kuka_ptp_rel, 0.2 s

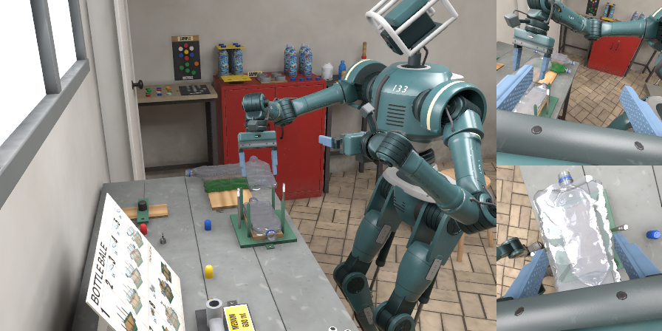R joints 71 17 -57 79 -105 90 -22, 549 -14 187, 10 39 -92, 97 -25 0, 83. L joints 30 46 2 104 -51 88 -50, 407 216 343, -1 -99 -16, -100 2 -4, 110. Torso joints 440. Base. Camera 1054 1232 728, -33 -87 -36, -93 36 -2

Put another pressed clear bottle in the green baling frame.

R: PTP_REL {A1 -3.37, A2 -1.69, A3 -0.35, A4 -2.10, A5 -2.14, A6 -2.06, A7 -4.51}
R: GRIP(82.1)
L: PTP_REL {A1 -0.03, A2 -0.03, A3 -0.05, A4 0.03, A5 -0.07, A6 -0.04, A7 -0.02}
